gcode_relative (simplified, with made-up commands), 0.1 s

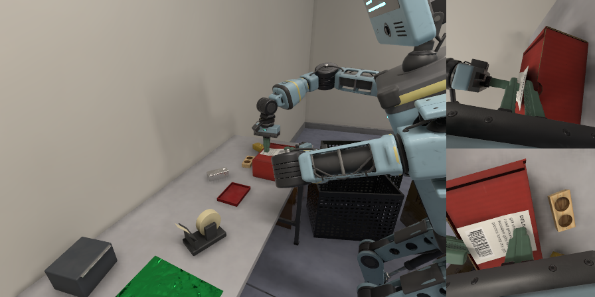R 581 -144 102, 0 0 -100, 100 -2 0, 0. L 482 -144 110, 85 -51 -11, -12 1 -99, 14. Base. Camera 247 804 565, 47 -78 -41, -87 -49 -7

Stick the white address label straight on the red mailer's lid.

T1 G91 G1 X0.0 Y0.0 Z0.0 A0.0 B0.0 C0.0 S0.2
T2 G91 G1 X-1.4 Y-0.4 Z0.2 A0.0 B0.0 C0.0 S14.0
